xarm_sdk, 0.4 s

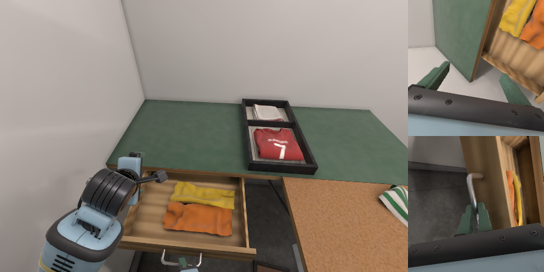R 298 90 725, 71 34 -61, 65 0 76, 10. L 466 229 953, 71 14 -69, -69 0 -72, 100. Base. Head 5 42. Camera 141 7 1412, 74 6 -67, 9 -100 0
right.set_servo_cartesian([298.4, 90.0, 725.3, 128.9, -12.6, 105.3])
right.set_gripper_position(76)
left.set_servo_cartesian([465.9, 228.9, 953.0, -133.7, 5.6, -84.3])
left.set_gripper_position(772)
base.move(0.0, 0.0, 0.0)
head.move(5.0, 42.0)

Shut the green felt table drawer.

right.set_servo_cartesian([310.6, 89.6, 724.3, 129.0, -12.8, 105.2])
right.set_gripper_position(0)
left.set_servo_cartesian([465.9, 228.8, 953.1, -133.6, 5.6, -84.3])
head.move(4.9, 41.9)
